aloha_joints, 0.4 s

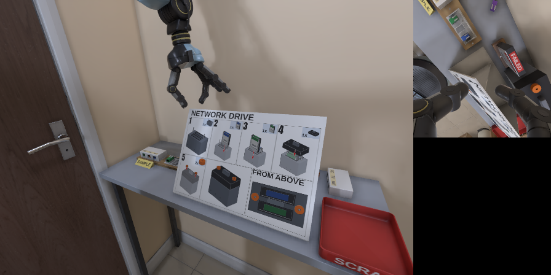R joints -17 46 -37 83 25 59 22, 825 -102 297, 1 -8 -100, 70 -71 7, 42, tips 0 -34 175, 30 124 157, 0 31 178, -30 123 159. Torso joints 616. Camera 230 -400 412, 85 37 -37, 37 -93 -8
[-0.298, 0.797, -0.649, 1.445, 0.434, 1.027, 0.381, 0.27, 0.000, -0.034, 0.175, 0.030, 0.124, 0.157, 0.000, 0.031, 0.178, -0.030, 0.123, 0.159, 0.616]

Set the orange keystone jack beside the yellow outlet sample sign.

[-0.164, 0.826, -0.700, 1.378, 0.532, 1.079, 0.510, 0.27, 0.000, -0.033, 0.175, 0.030, 0.124, 0.157, 0.000, 0.031, 0.178, -0.030, 0.125, 0.157, 0.616]
